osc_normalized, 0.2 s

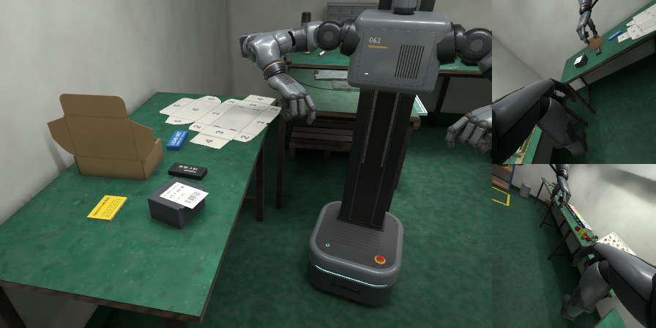R 484 -217 235, 8 16 -98, 50 85 18, 40, tips 17 8 117, 27 85 119, 6 44 75, -13 40 67. L 487 213 235, 7 -15 -99, -49 86 -17, 40, tips 17 -8 117, 27 -85 119, 6 -44 75, -13 -40 67. Base. Camera 1364 18 662, -77 -35 -54, -40 92 -2

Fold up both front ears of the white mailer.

[0.000, 0.000, 0.000, 0.000, 0.000, 0.000, 0.15, 0.000, 0.000, 0.000, 0.000, 0.000, 0.000, 0.000, 0.000, 0.000, 0.000, 0.000, 0.000, 0.000, 0.000, 0.000, 0.000, 0.000, 0.000, 0.16, 0.000, 0.000, 0.000, 0.000, 0.000, 0.000, 0.000, 0.000, 0.000, 0.000, 0.000, 0.000, 0.003, 0.000, -0.216]
